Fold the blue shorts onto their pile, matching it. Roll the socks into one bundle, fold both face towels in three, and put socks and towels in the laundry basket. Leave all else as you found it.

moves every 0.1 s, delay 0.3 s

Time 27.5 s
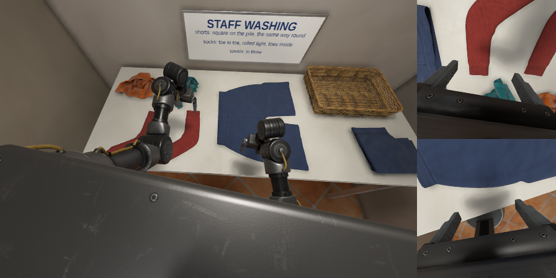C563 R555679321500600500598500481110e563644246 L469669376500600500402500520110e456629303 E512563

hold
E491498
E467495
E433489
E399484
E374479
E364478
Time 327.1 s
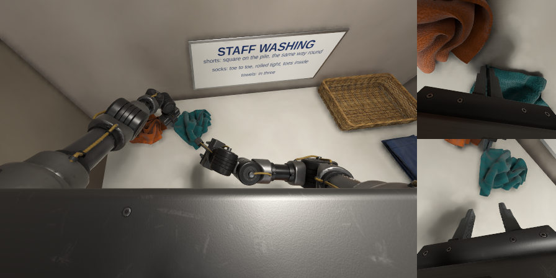C563 R497668320470579554545462581049e589633282 L448707376494600506564499577004e440605317 E500563

Re483511483
Re481512480
Re478513474
Re477514470 L499501500
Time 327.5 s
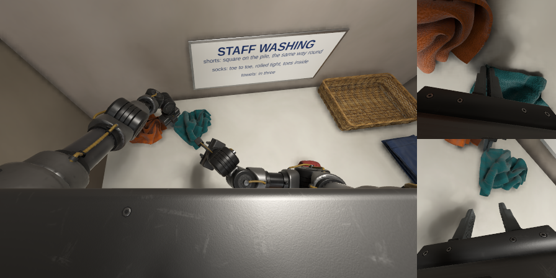C563 R497668320470579554545462581049e584638276 L448708376494600506564499577004e440605317 E500563

R501500501e484510473 L499496501503499500500e483509494
R502500501501501501500e494506481 L501491498506498499500e464519486
R503499501501501502500e502504486 L502487493507497499500e452524480
R503499500501502503500e505504486 L503485490507497498500e456521479
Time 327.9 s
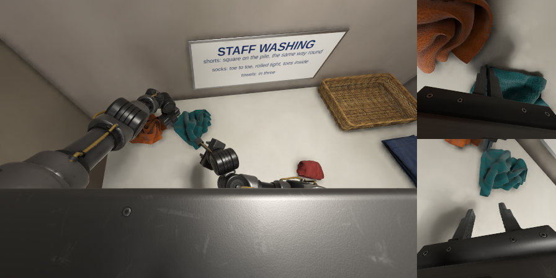C563 R497668320470579553545462581049e576643265 L448707376494600507563498577004e439605316 E500563

R504498499501502503500 L503482493508497498500
R504497499501501504500 L504481495509497497500
R504498499501501504500 L504480497509497497500
R504498499501501504500 L503480497509497498500
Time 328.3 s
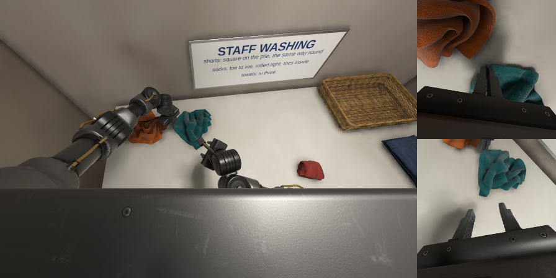C563 R499667320468577555548463580049e578644259 L449701374495598517561489579004e422614308 E500563

R504497499502502504500 L503480497509497498500
R505497499501502504500 L504481497509498498500
R505497499501502505500 L504480497510498498500
R505497499501502505500 L505479498510497498500
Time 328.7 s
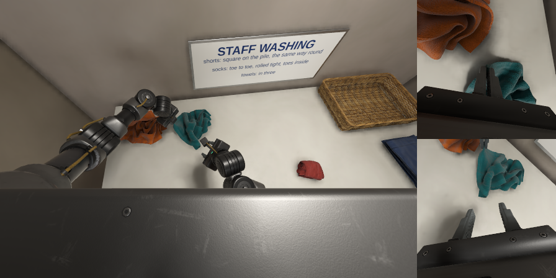C563 R500667320465575557551464578049e580645253 L450693372497596529557478579004e413618301 E500563

R505497499502502505500 L504479498509497497500
R506497499502502505500 L504479499509497497500
R506496499501502505500 L504478500509497498500
R506496499501502506500 L504478500509497498500
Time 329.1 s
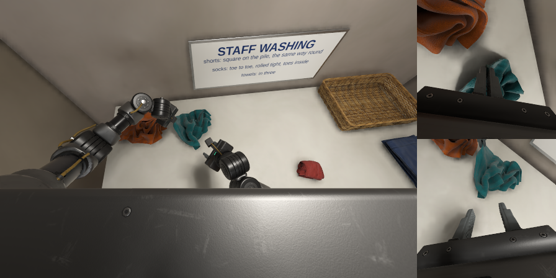C563 R502665320462572559555466576049e583645248 L451685372498592540553467578004e407620296 E500563

R506496499502502506500 L504478500509497498500
R506497498502502506500e512498490 L504477501509497498500
R506496498502502506500e512497491 L504476502509498497500
R506496498501502506500e513497493 L504476502508498496500
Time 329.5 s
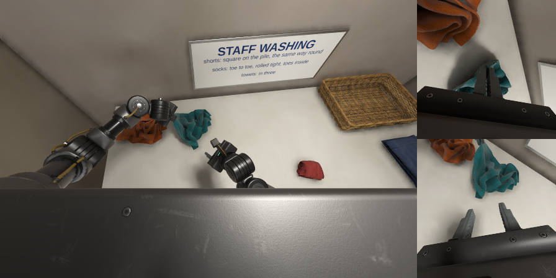C563 R505664320459568561560469574049e589644245 L453677371499586551550457575004e402621292 E500563

R507496499501502506500 L504477502508498495500
R507496499501502506500 L505476502508498495500
R507495499502502506500 L506476502507498495500
R507496499502502506500 L506475502507498495500
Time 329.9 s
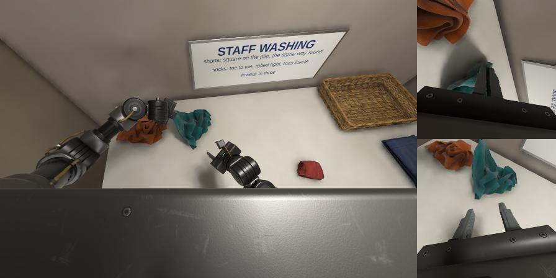C563 R507662319455563563564473572049e594643242 L454668372501580560545446571004e399620291 E500563

R507496499502502506500 L506474502507498495500
R507496499501503506500 L506474501508498495500
R506495499501503506500 L506474502508498495500
R507496499502502506500 L506474502508498495500
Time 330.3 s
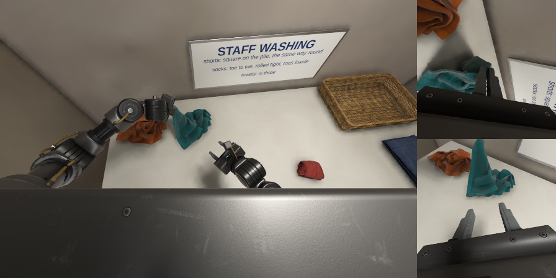C563 R510661319452558566568477570049e599641240 L457658373504574567539437567004e396619290 E500563

R507496499502502506500 L506473502507498495500
R507496498502502506500 L507472502507498495500
R507496498501502506500 L507472503507498495500
R507496499502502506500 L507472502508498496500
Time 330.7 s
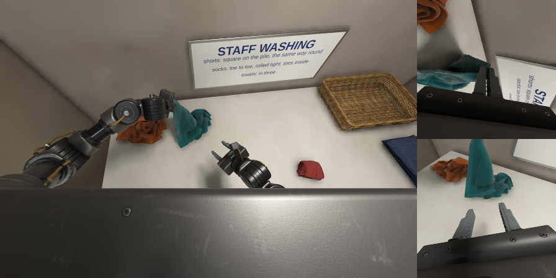C563 R512659318450553569572481567049e603639238 L459649373507567574533429561004e393617290 E500563

R506496499502502506500 L507472502508498495500
R506496499502503505500 L507471502507498495500
R506496499501502505500 L508470503507498495500
R506496499501502505500 L508470503508498495500
